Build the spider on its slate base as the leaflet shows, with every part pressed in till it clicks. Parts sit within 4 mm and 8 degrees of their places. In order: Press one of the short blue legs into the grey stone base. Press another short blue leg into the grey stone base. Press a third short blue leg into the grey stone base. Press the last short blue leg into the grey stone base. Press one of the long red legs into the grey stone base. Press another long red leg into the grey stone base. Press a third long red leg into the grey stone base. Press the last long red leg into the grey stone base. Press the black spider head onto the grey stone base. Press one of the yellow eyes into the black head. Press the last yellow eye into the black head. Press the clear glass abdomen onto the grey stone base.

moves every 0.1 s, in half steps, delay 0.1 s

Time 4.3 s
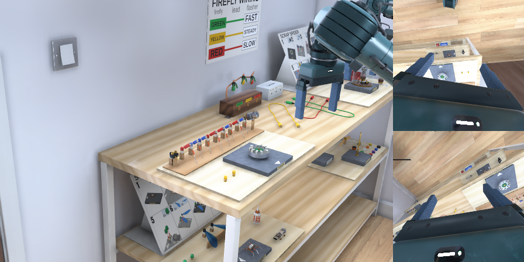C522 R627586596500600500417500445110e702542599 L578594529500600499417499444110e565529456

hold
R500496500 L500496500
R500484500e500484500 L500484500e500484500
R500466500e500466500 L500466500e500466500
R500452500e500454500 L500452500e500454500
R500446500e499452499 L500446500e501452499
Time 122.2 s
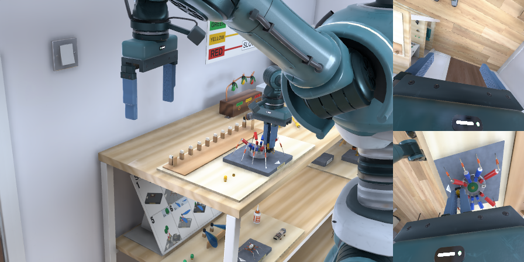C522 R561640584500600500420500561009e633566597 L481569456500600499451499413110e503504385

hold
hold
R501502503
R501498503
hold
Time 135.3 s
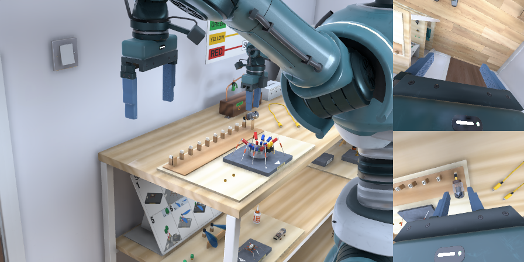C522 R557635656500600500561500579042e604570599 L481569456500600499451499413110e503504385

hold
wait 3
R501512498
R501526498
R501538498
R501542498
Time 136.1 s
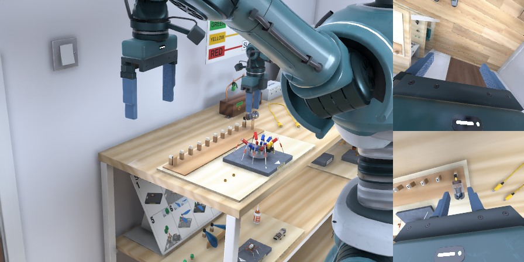C522 R557638656500600500561500579042e603572598 L481569456500600499451499413110e503504385

R501538498
R500526500
R499512502
hold
hold
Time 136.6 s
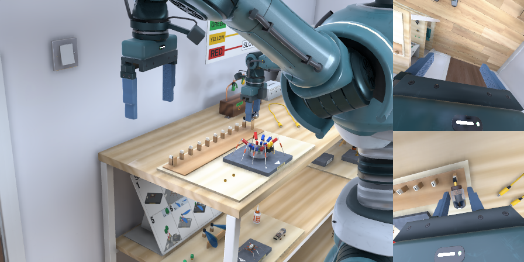C522 R557645656500600500561500579042e600574597 L481569456500600499451499413110e503504385

R500500500500502500460
R500500500500502500460
R500500500500500500461
hold
hold
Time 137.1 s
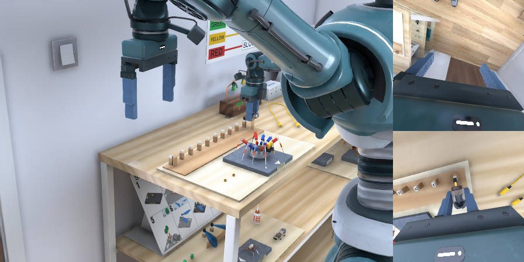C522 R557645656500600500561500579027e600574597 L481569456500600499451499413110e503504385

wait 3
R500490500
R501476498
R500460496500496500500
R499452493498488499500
R495450487497478501500
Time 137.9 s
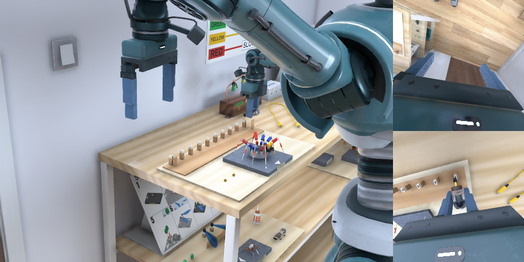C522 R557639656500600500559499580026e604571598 L481569456500600499451499413110e503504385

R494454479500466500500
R495468469500452500500
R492484461498440499500
R491494454497428501500
R491500449499420502500
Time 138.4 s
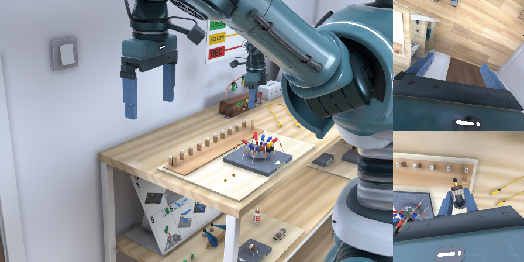C522 R555631648501600500522500598026e612569599 L481569456500600499451499413110e503504385

R490500448500418500500
R489500446498416499500
R489500446498416499500
R490500446500416500500
R489500446499416502500
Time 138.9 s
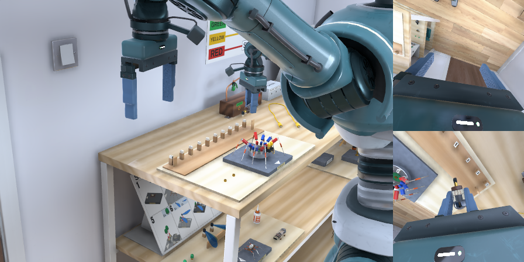C522 R552631634501600500449500586026e618568599 L480569456500600499451499413110e503504385

R488498447497414501500
R489500446498414499500
R490500446500416500500
R490500446500416500500
R490500446498414499500
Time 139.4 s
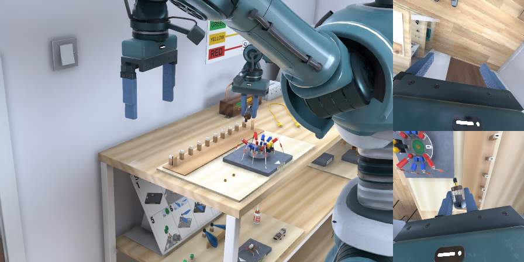C522 R549630620500600500403500526026e620567599 L481569456500600499451499413110e503504385

R489500446498414499500
R488500447499416502500
R489500448499420502500
R490500451500424500500
R491508458500432500500
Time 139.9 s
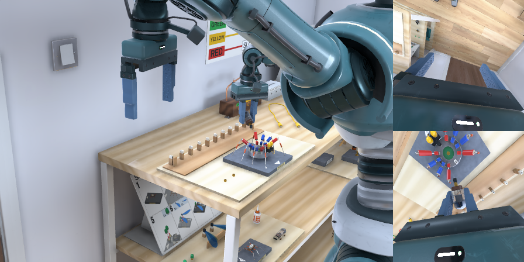C522 R546631607500600500412500452026e620567599 L481569456500600499451499413110e503504385

R492518465498444499500
R495526473498460499500
R495532482500472500500
R498530490500484500500
R500522496
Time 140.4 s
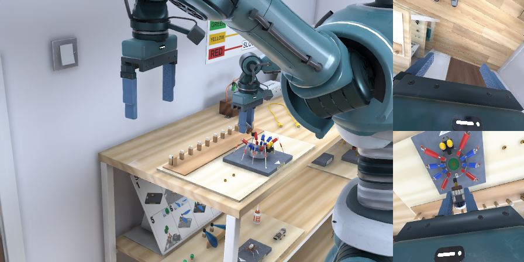C522 R544637599501600500438500422026e618570599 L481569456500600499451499413110e503504385

R501510498499498502500
hold
hold
hold
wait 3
R497504501501500498500
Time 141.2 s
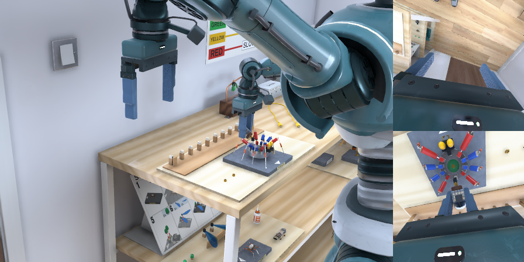C522 R544638599500600499439499421026e618571599 L481569456500600499451499413110e503504385

R496508500
R496510498
R500510500
R502510501
R500510500
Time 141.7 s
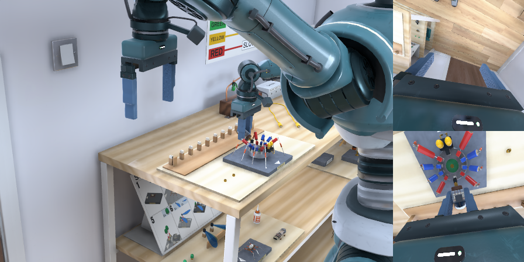C522 R544641599501600500439500421026e617572598 L481569456500600499451499413110e503504385

R500508500
hold
hold
hold
R500504500
R500508500
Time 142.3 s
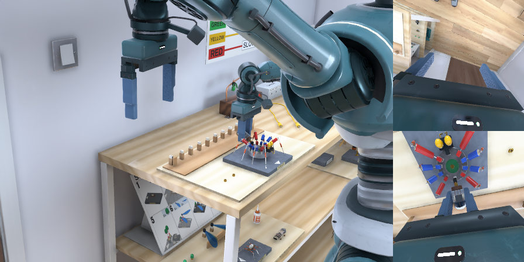C522 R544642599501600500439500421026e617572598 L481569456500600499451499413110e503504385

R500512500
R500516500
R500518500
R500522500
hold
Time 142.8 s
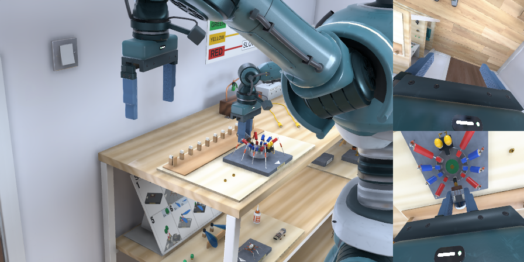C522 R544643599501600500439500421026e617573598 L481569456500600499451499413110e503504386

hold
R500512500
R500506500
R500502500
R500498500
hold
